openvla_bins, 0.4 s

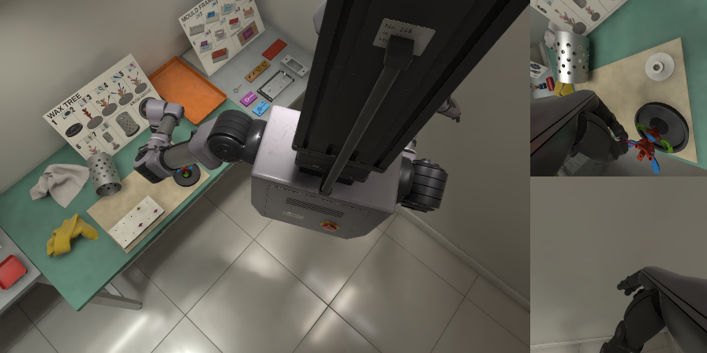R 673 -241 1392, -1 34 94, 95 -29 12, 96, tips 15 -12 123, 26 105 124, 5 106 125, -16 106 122, -40 102 103. L -376 -65 1430, 54 74 40, 83 -40 -38, 0, tips 14 -36 124, 21 -49 125, 5 -44 66, -12 -41 59, -27 -39 54. Base. Camera 1432, 4 -39 -92

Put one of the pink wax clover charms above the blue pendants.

128 128 128 128 128 128 255 128 128 128 128 128 128 128 128 128 128 128 128 128 128 128 130 129 129 133 126 132 0 128 128 128 128 128 128 128 128 128 128 128 128 128 128 128 128 128 128
